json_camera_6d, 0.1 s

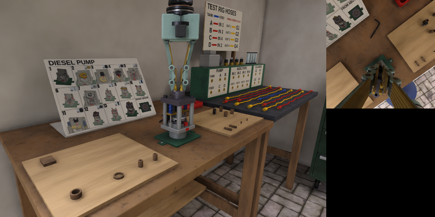R 54 -72 734, 0 97 26, 100 1 -1, 11. Camera 283, 1 -97 -26
{"arm": {"position": [0.054, -0.072, 0.734], "rotation": [0.014, -0.256, 0.967, 1.000, 0.007, -0.012], "gripper": 0.011}}

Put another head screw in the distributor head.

{"arm": {"position": [0.054, -0.073, 0.734], "rotation": [0.014, -0.256, 0.966, 1.000, 0.008, -0.012], "gripper": 0.026}}
